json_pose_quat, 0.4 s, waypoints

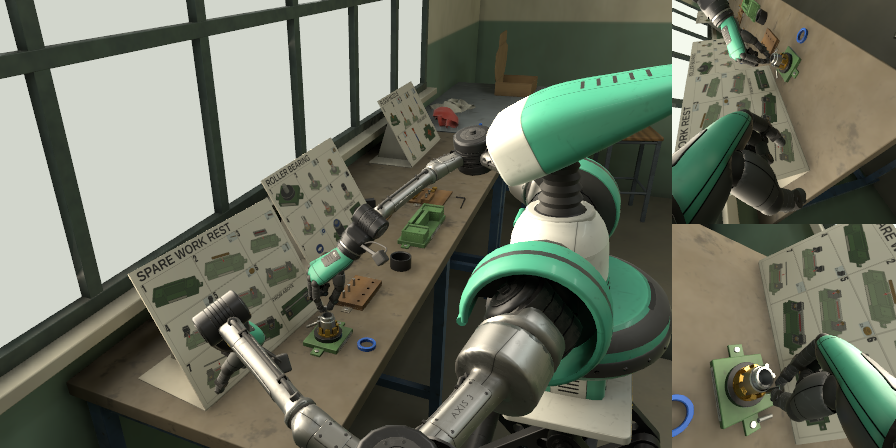R 496 -64 75, 10 -7 -99, 70 72 2, 0, tips 16 38 124, 16 56 126, 7 44 69, -10 41 61, -21 40 55. L 496 283 147, 42 7 -91, -2 100 6, 39, tips 15 -10 125, 15 -83 126, 6 -44 74, -10 -40 66, -22 -39 59. Base. Camera -14 896 782, 40 -81 -42, -90 -43 -3
{"right": {"position": [0.496, -0.064, 0.075], "rotation": [0.059, 0.377, 0.924, -0.014], "gripper": 0.000, "thumb": [0.016, 0.038, 0.124], "index": [0.016, 0.056, 0.126], "middle": [0.007, 0.044, 0.069], "ring": [-0.010, 0.041, 0.061], "little": [-0.021, 0.040, 0.055]}, "left": {"position": [0.496, 0.283, 0.147], "rotation": [0.213, -0.003, 0.976, 0.033], "gripper": 0.039, "thumb": [0.015, -0.010, 0.125], "index": [0.015, -0.083, 0.126], "middle": [0.006, -0.044, 0.074], "ring": [-0.010, -0.040, 0.066], "little": [-0.022, -0.039, 0.059]}, "base": [0.000, 0.000, 0.000]}

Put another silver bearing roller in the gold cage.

{"right": {"position": [0.499, -0.060, 0.074], "rotation": [0.053, 0.377, 0.925, -0.013], "thumb": [0.016, 0.042, 0.123], "index": [0.016, 0.051, 0.124]}, "left": {"position": [0.496, 0.283, 0.148], "index": [0.015, -0.084, 0.126], "little": [-0.021, -0.040, 0.059]}}
